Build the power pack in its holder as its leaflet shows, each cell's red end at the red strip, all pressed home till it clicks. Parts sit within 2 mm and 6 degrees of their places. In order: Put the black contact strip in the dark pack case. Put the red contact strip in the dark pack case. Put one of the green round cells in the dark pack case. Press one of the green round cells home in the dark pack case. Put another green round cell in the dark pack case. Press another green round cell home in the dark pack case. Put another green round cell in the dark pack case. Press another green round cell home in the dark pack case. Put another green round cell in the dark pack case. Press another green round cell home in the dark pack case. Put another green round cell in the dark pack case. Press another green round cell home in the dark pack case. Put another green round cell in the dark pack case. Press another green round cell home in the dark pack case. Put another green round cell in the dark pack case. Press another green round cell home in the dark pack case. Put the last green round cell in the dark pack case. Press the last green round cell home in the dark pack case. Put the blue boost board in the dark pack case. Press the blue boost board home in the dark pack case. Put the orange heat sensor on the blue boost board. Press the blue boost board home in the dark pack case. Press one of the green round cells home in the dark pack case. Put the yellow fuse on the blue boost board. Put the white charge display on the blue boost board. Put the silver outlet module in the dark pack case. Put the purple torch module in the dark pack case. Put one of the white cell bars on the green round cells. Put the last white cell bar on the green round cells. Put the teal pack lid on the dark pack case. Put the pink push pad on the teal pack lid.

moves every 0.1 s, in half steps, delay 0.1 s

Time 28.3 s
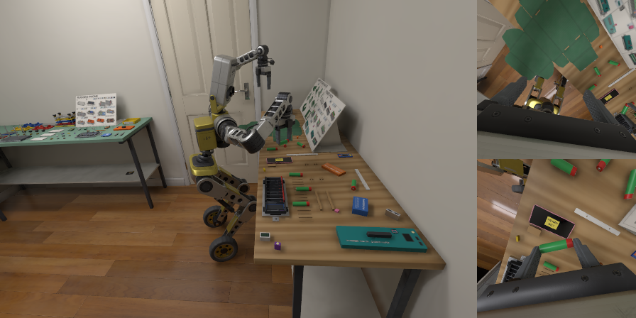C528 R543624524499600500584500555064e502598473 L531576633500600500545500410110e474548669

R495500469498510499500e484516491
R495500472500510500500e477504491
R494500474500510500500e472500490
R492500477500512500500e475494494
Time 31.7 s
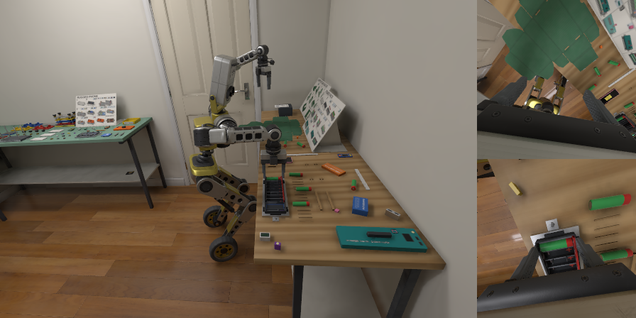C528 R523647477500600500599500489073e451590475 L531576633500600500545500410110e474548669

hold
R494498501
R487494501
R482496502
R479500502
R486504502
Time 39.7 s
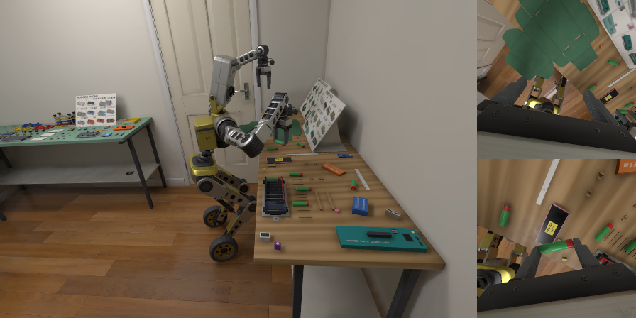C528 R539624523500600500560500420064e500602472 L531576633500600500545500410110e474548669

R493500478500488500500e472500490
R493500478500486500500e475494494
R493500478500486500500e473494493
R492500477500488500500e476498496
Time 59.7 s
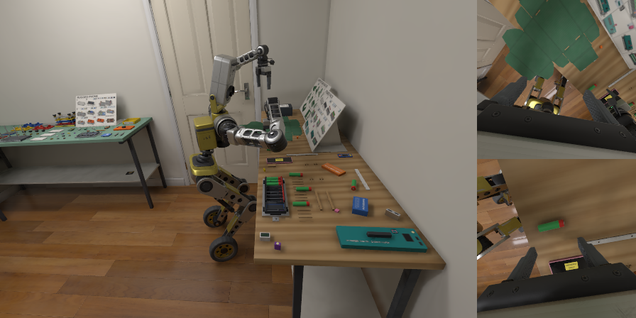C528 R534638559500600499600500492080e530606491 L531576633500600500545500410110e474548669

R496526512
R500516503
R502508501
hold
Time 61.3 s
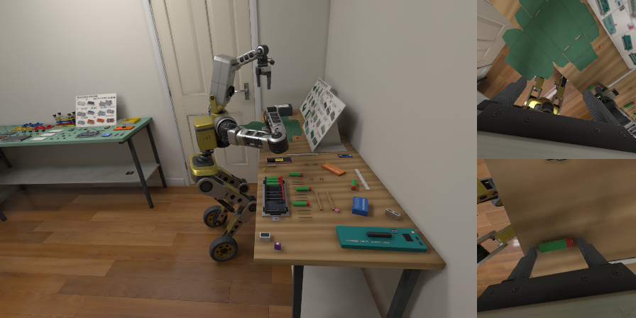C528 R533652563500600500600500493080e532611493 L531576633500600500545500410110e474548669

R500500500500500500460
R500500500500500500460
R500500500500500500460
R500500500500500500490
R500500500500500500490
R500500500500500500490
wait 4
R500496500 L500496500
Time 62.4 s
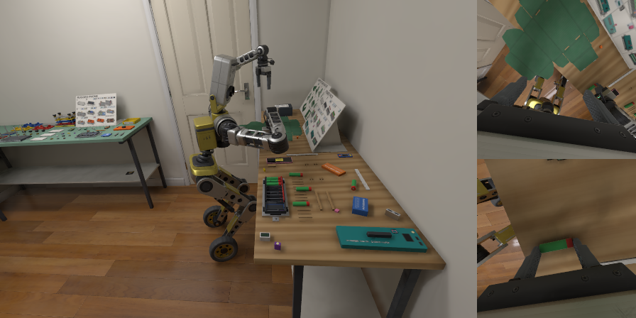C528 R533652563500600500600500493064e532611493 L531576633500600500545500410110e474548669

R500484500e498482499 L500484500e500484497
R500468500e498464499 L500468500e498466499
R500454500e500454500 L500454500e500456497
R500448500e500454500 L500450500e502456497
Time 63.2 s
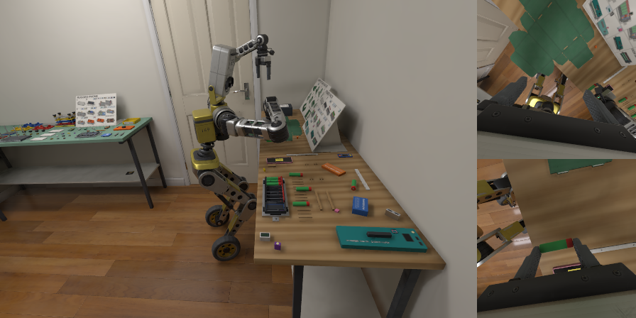C528 R533636563500600500600500493064e532598493 L531561633500600500545500410110e474535668

R500472500e498464499 L500472500e498460506
hold
hold
hold
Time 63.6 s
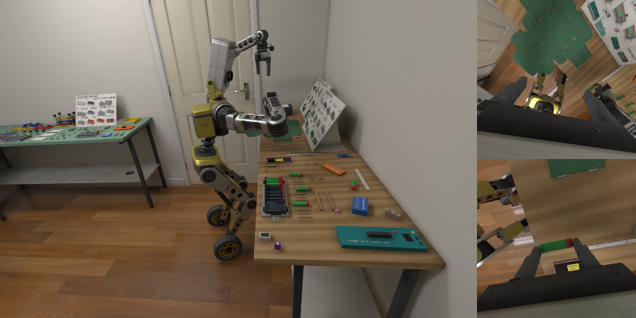C528 R533632564500600500600500493064e532591493 L531556633500600500544500410110e474527669

hold
hold
R506500477
R515500452
R523502418
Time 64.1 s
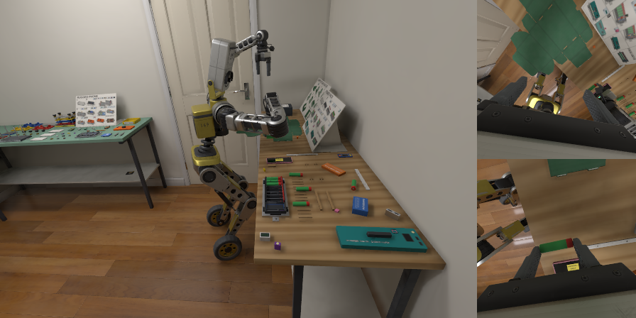C528 R534632562500600500600500493064e530591491 L531556633500600500545500410110e474528669

R530502394500502500500
R531502383
R526502379
R519502376498502499500
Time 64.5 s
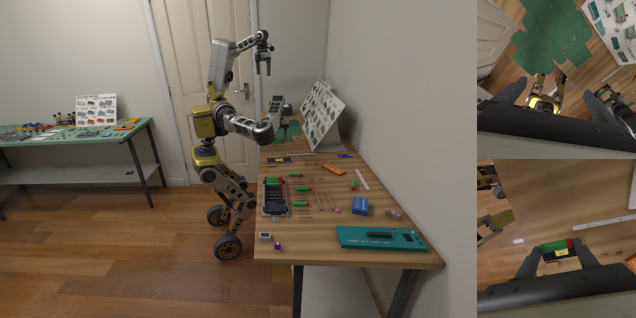C528 R540632541500600501600500492064e512593476 L531556633500600500545500410110e474528669

R507502375
R495502374
R487502376e401500481
R475500380500502500500e404504491
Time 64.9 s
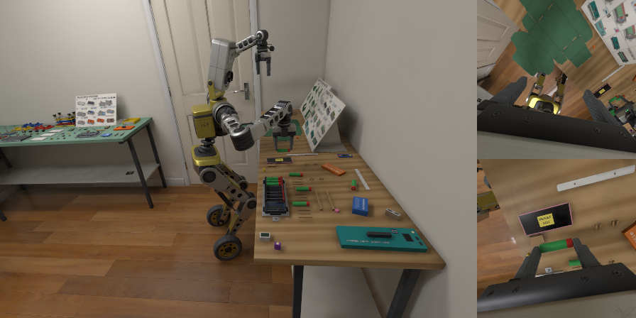C528 R542633514500600500600500491064e488592468 L531556633500600500545500410110e474528669

R464500381e403504498
R455500383e409502504
R450500387499502502500e417490510
R446498389e424478515
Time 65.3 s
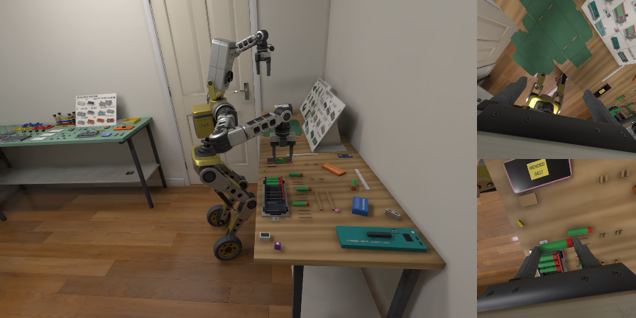C528 R535633488500600501600500490064e467593467 L531556633500600500545500410110e474528669

R447500392497502500500e435484516
R455514407e449500513
R466530430
R482534460
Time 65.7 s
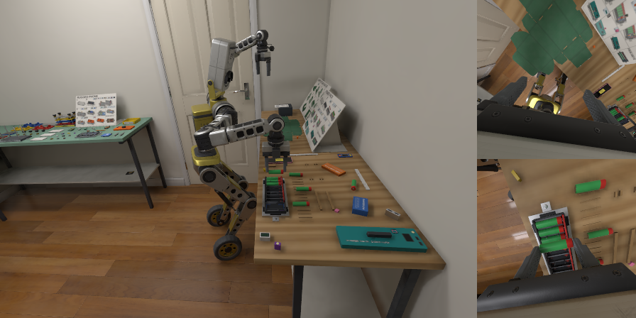C528 R524634465500600500599500489064e453591470 L531556633500600500544500410110e474527669

R494528484
R500518497
R500510500
hold
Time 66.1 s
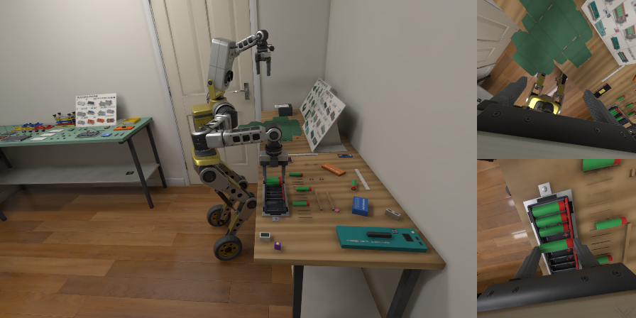C528 R521640460500600500599500489064e451591471 L531556633500600500545500410110e474527669

hold
hold
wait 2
R500514503
R500526503501500498500
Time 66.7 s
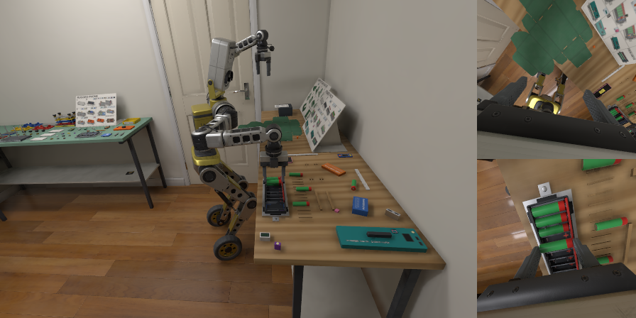C528 R522641460500600500599500489064e451591471 L531556633500600500545500410110e474527669

R500530500
R500526500500500500510
R500514500500500500509
hold
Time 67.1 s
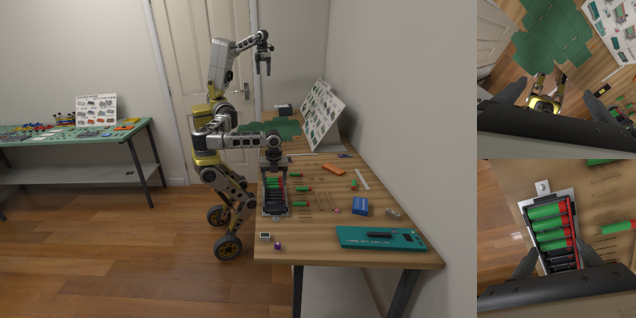C528 R522647460500600500599500489074e450591471 L531556633500600500545500410110e474527669

hold
R499500502
R494498501
R489494502
R482496502
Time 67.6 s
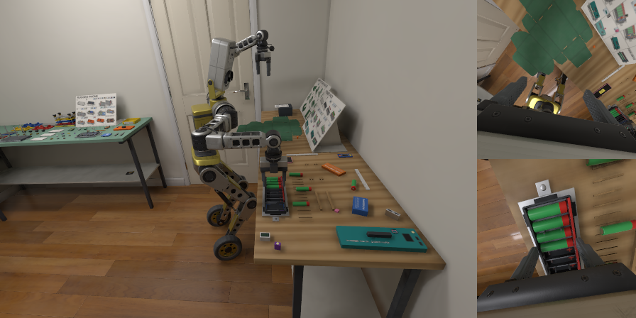C528 R521647460500600500599500489073e450591471 L531556633500600500545500410110e474527669

R479500502e480506508
R484504501
R494508501
R500512500
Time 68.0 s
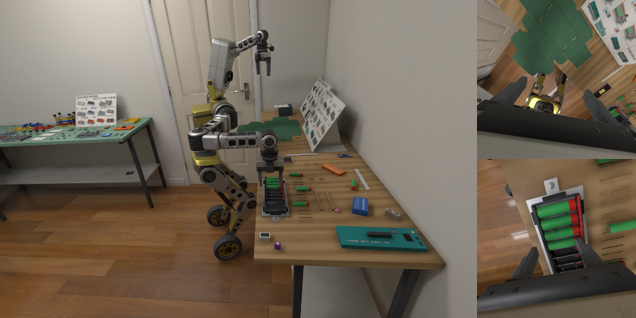C528 R517647461500600500599500489073e446592472 L531556633500600500545500410110e474528669

R500516500
hold
hold
hold
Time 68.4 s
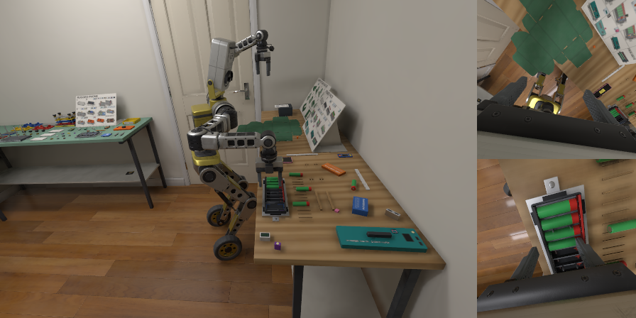C528 R517648461502600500599498489072e445592473 L530556634500600500545500410110e474527669

R500506500
R500496500
R507474505
R520454514500500503507
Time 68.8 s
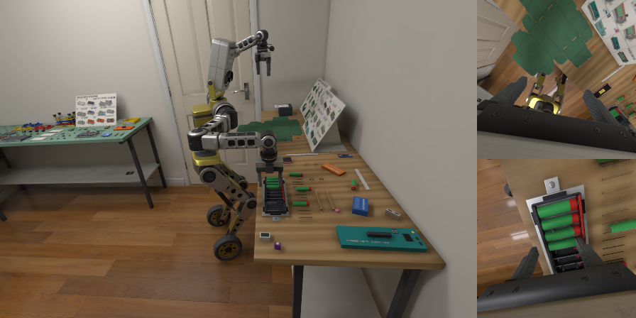C528 R517647461501600500599499489073e446592473 L531556633500600500545500410110e474528669

R551462538500502503500e550498481
R583480563500506500500e579502475
R601492579500508500500e603502475
R603498580500506500500e611504481
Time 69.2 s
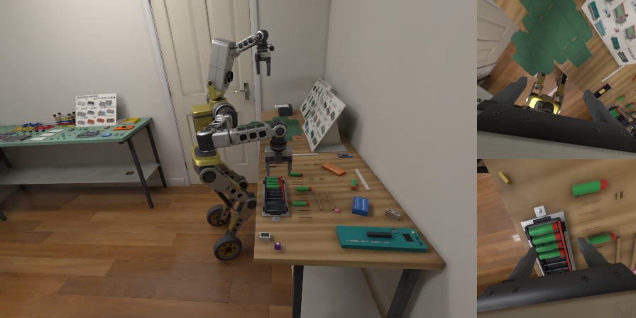C528 R531640471500600500599500486080e456591469 L531556633500600500545500410110e474528669

R595500574500506500500
R583504563500506500500
R555514544
R527522521
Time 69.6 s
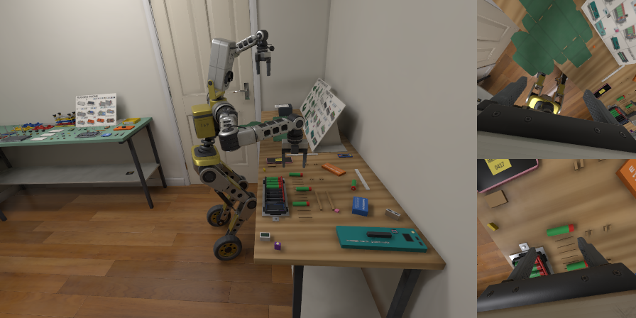C528 R550640486499600500598501482080e479592467 L531556633500600500545500410110e474528669

R508518506
R502510501
R500504500
hold
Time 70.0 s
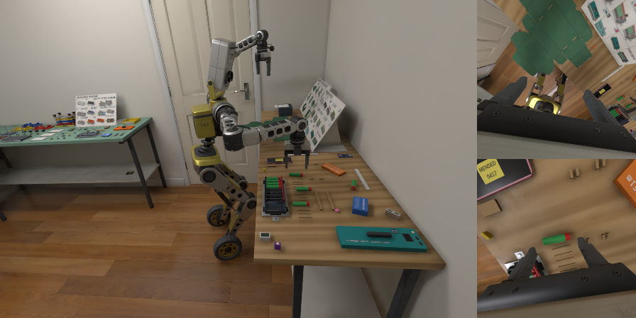C528 R552643487500600500598500482080e483592467 L531556633500600500545500410110e474528669

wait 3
R500520500
R500536500
R500536500
R500528500
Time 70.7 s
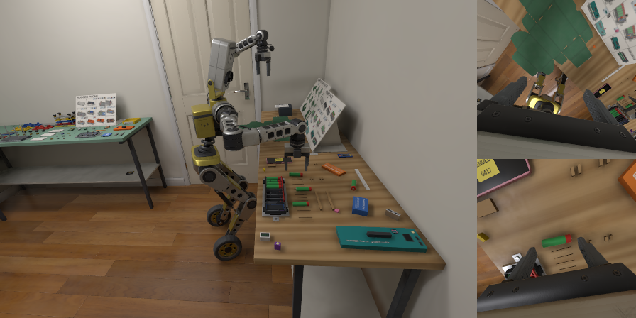C528 R552647487500600500598500482080e483592467 L531556633500600500545500410110e474528669

R502518501
R500508500
R500504500
hold
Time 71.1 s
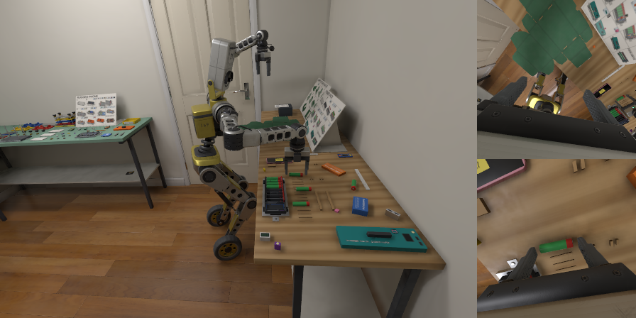C528 R552651487500600500598500482080e483592467 L531556633500600500545500410110e474528669

R500500500
R500498500500500500460
R500500500500500500460
R500500500500500500460
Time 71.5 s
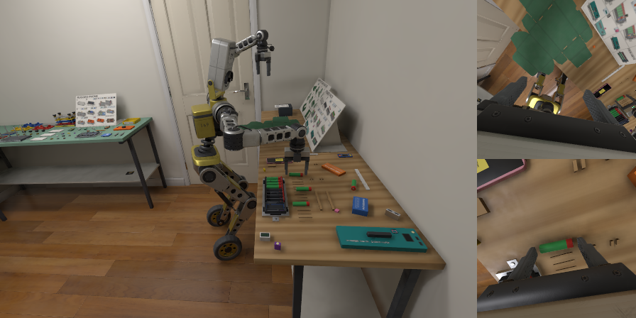C528 R552652487500600500598500482065e483592467 L531556633500600500545500410110e474528669

R500500500500500500490
R500500500500500500490
R500500500500500500490
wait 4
R500476500
R496452495
R479432478
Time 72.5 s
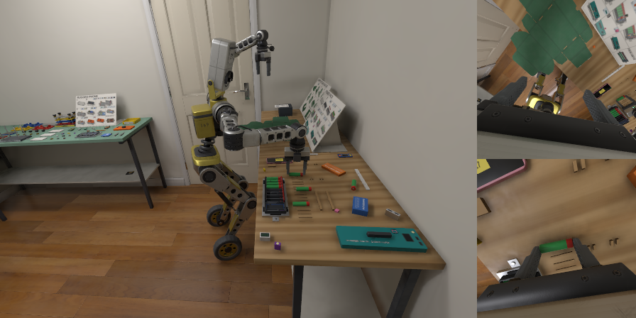C528 R552650487500600500598500482064e483592467 L531556633500600500545500410110e474528669

R458426456500498500500e451500497
R435450432500496500500e430504499
R421482418500494500500
R416498411500494500500
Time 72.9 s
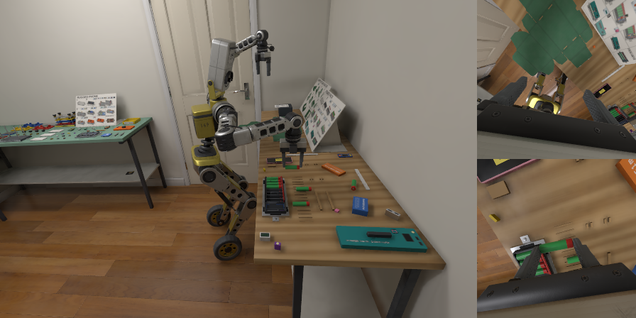C528 R543636478500600500599500483064e473592467 L531556633500600500545500410110e474528669

R416502411499494502500
R425506423499494502500e435500516
R439510437e452508513
R463516462500498500500e469506510
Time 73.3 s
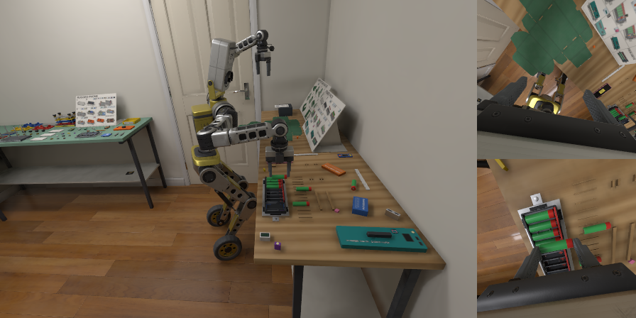C528 R526637460500600500599500488064e455591469 L531556633500600500545500410110e474528669

R484522484
R496518495
R500508497
R500504500
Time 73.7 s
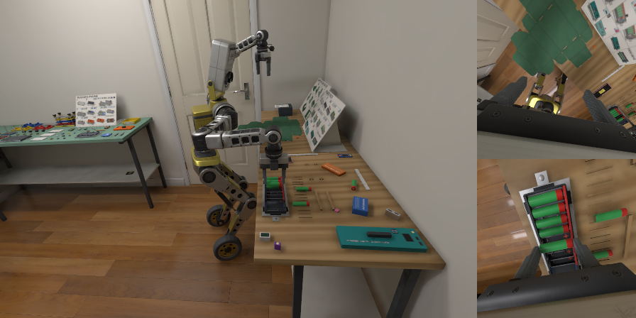C528 R521641455500600500599500489064e451592471 L531556633500600500545500410110e474528669

hold
hold
hold
hold
R500512500
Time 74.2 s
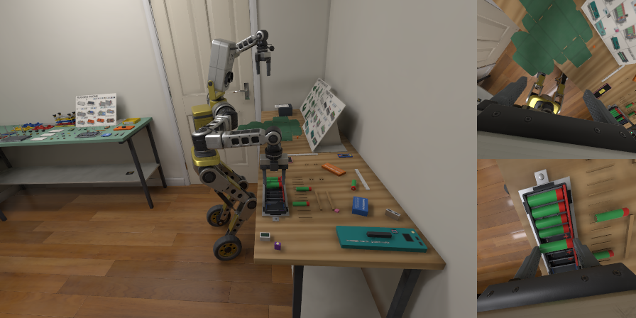C528 R521641455500600500599500489064e451592471 L531556633500600500545500410110e474528669

R500524500
R500528500
R500524500500500500510
R500514500500500500509
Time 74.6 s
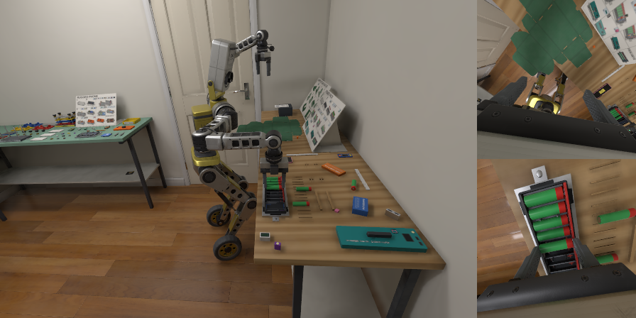C528 R521646455500600500599500489064e451592471 L531556633500600500545500410110e474528669

R500504500
hold
hold
R494498501
R489494502
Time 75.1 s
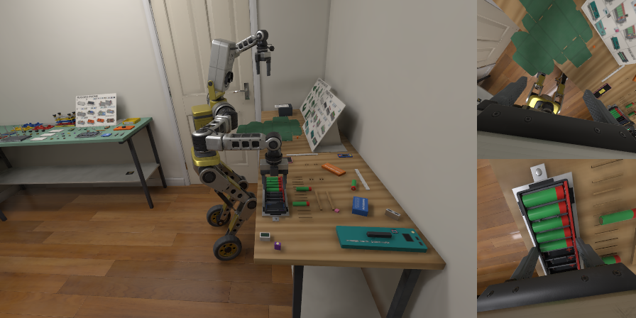C528 R521647455500600500599500489073e451592471 L531556633500600500545500410110e474528669

R482496502
R479500502
R484504501
R494508501
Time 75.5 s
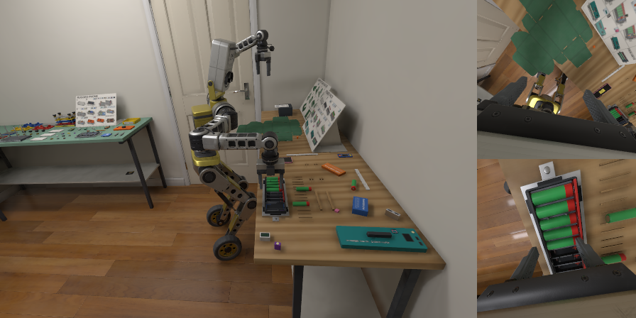C528 R517647455500600500599500489073e447592472 L531556633500600500545500410110e474528669

R500512500e501510498
R500516500
R500516500
hold
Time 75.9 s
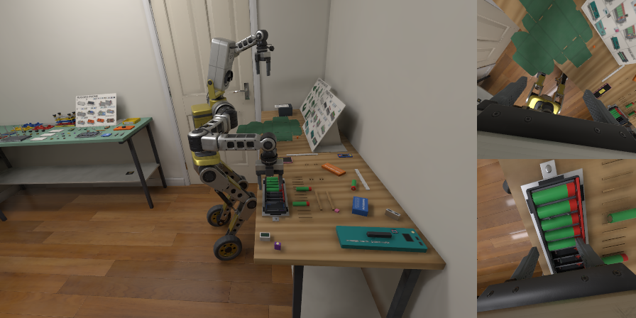C528 R517648455502600500599498489073e446593472 L530556633500600500544500410110e474527669

hold
hold
R500506500501500506500
R500496500
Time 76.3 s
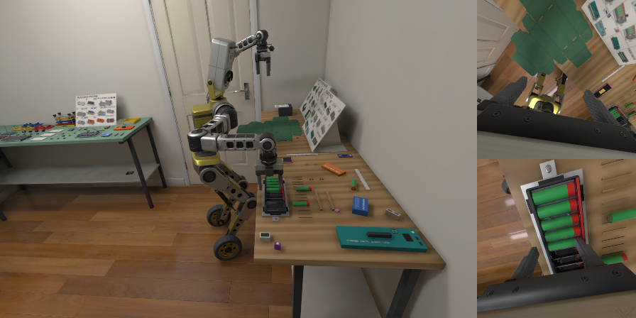C528 R517648455502600500599498489073e446593472 L530556633500600500545500410110e474527669

R503476500
R513456502500504503507
R547450506506520499500
R582458509511540498500e579500475
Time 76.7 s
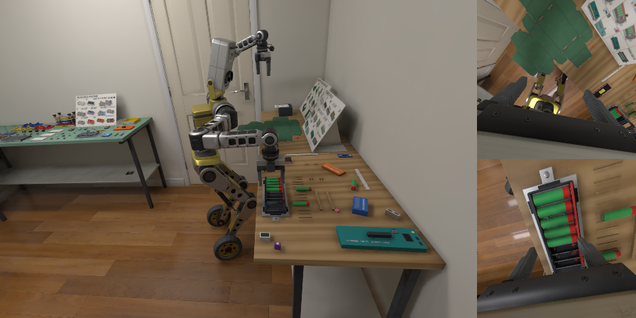C528 R519641455501600501599500486080e448591472 L531556633500600500545500410110e474527669

R607476512515560496500e593510475
R620492514519576491500
R624498511519586487500
R625500510517592483500
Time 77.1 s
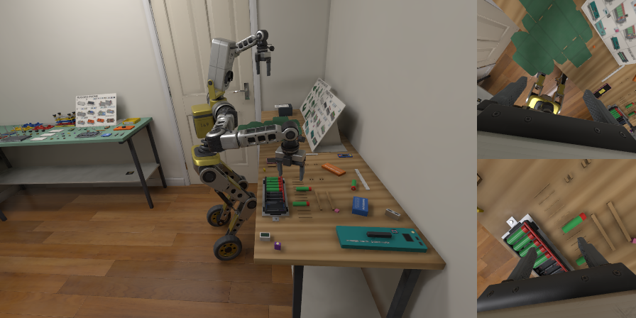C528 R542637458508599512581500442080e466592467 L531556633500600500545500410110e474527669

R622500507513594478500
R621500505510594475500
R621498502506594475500
R625498500501592474500
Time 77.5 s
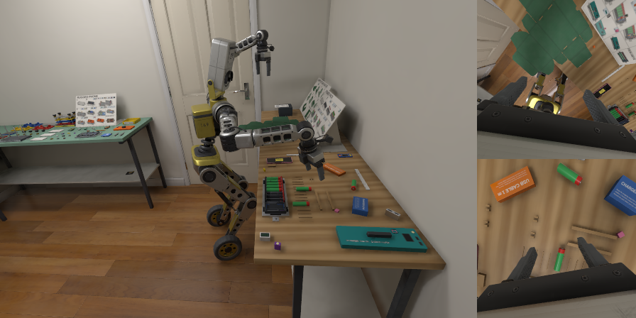C528 R569636460530595508525500403080e480592467 L531556633500600500545500410110e474527669

R625498500498586474500
R620500499494576477500
R599512499493558483500
R574526499494538488500
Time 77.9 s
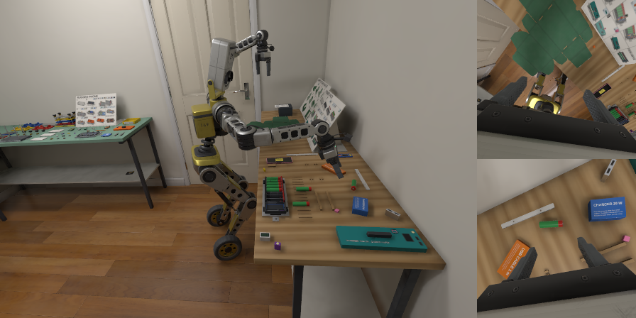C528 R595636460543589484466500406080e496593470 L531556633500600500545500410110e474527669

R541530497497518493500
R514526498
R501516496
R498508499498500499500
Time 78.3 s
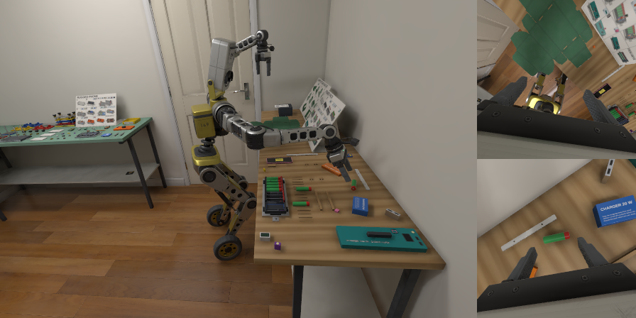C528 R602642460544587478454501411080e506595473 L531556633500600500545500410110e474527669

R500504500
hold
hold
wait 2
R509520494
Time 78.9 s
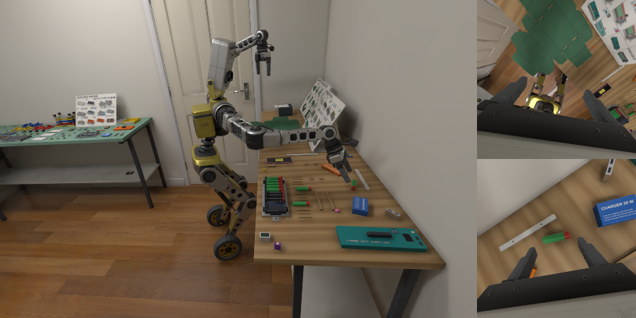C528 R602643460545587478454500411080e506595473 L531556633500600500545500410110e474527669

R520538489
R521540491
R517532493
R511520495
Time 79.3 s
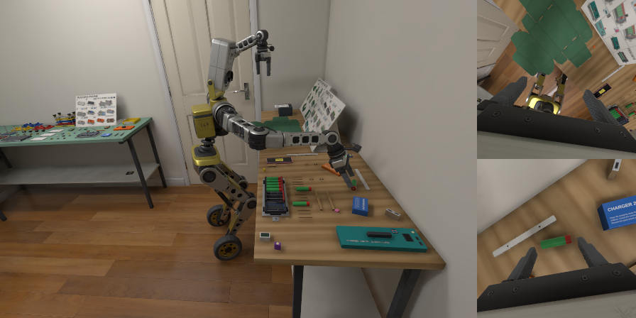C528 R605649458544587478454500411080e509597475 L531556633500600500545500410110e474527669

R505510496
hold
hold
R502500501500500500460
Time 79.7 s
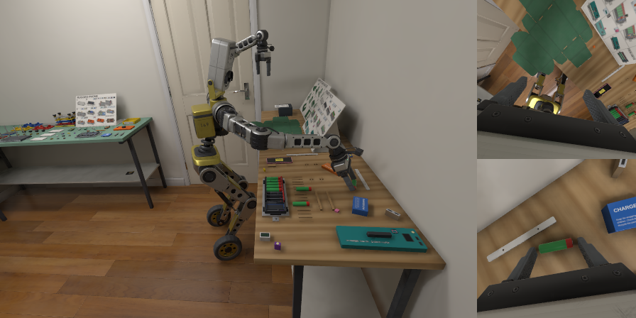C528 R607652458545587478454500411080e511598476 L531556633500600500545500410110e474527669

R500500500500500500460
R500500500500500500460
R500500500500500500490
R500500500500500500490
R500500500500500500490
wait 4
R500476500
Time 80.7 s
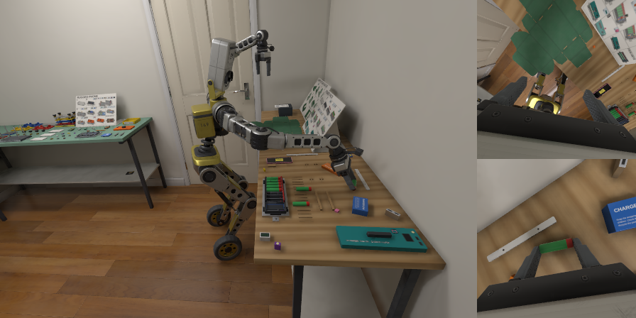C528 R607652458545587478454500411064e511598476 L531556633500600500545500410110e474527669

R496448499500498500500
R475420497500492503500
R449410496502482504500
R413434495505458511500
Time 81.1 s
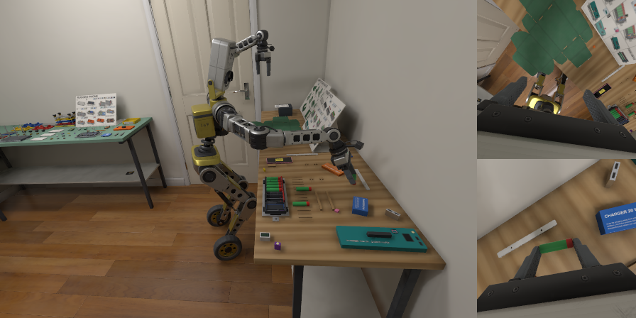C528 R605642457545587479457500410064e508596475 L531556633500600500545500410110e474527669

R386468496505432518500
R371492495503414524500e414496476 Le500502500
R366500496500404527500e430504485
R367504494497400529500
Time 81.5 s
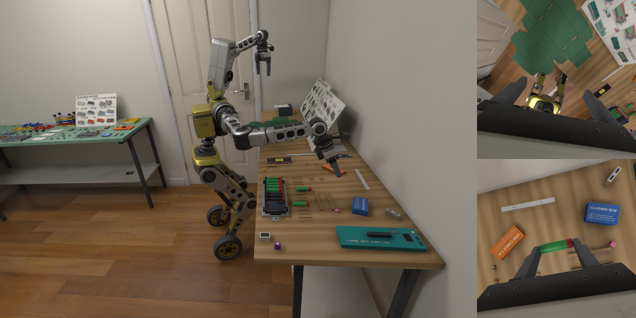C528 R582633456539592499500499400064e491593468 L531556633500600500545500410110e474528669

R368504490490398528500
R367502487486398524500
R366500486483402520500e431498498
R365500483481408516500e417500503
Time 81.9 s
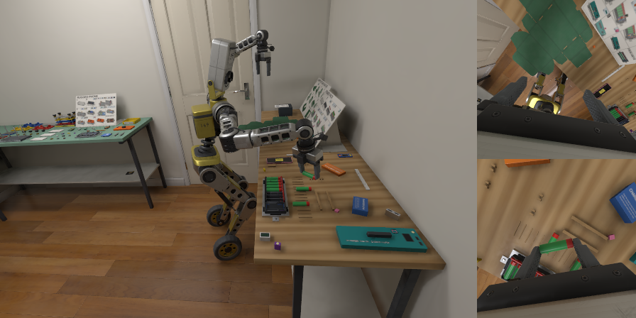C528 R554633454515598512568498426064e478593467 L531556633500600500545500410110e474528669

R369504481481416513500e408500509
R385516483483434510500
R409528487488454506500
R447532492495476504500
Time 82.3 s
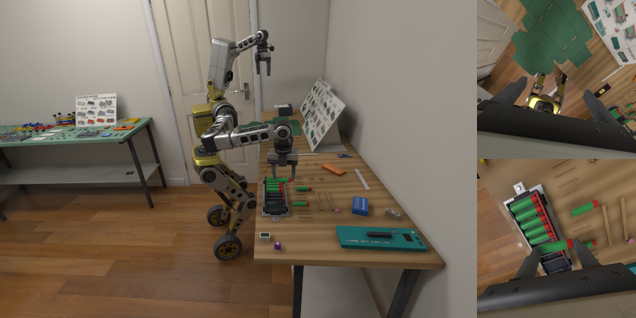C528 R527635450502600502597499478064e458593468 L531556633500600500544500410110e474527669

R480528498499492502500
R496520499500498500500
R498510499
R500504500
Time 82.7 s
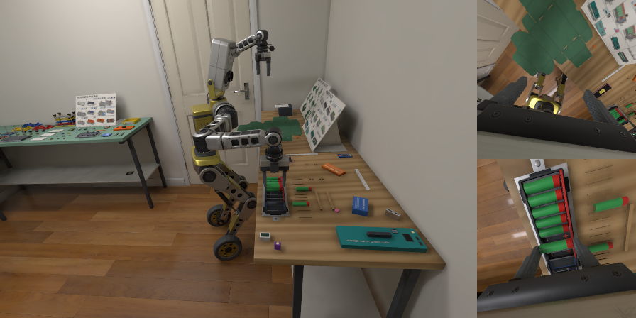C528 R520640449500600500599500489064e452593470 L531556633500600500545500410110e474527669

hold
hold
R500500500
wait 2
R500512500
